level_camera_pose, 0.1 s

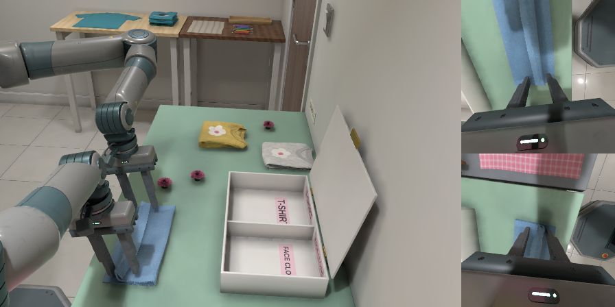R -211 690 606, 19 98 -1, -98 19 4, 45. L -204 690 822, 19 98 0, -98 19 4, 45. Base. Camera 723, 2 54 84, 100 -4 0
R447673401519598499402519504045 L449672456519598500402519504045 B500500500

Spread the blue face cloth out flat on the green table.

R448673401502600500400502504045 L450673455501600500400501504045
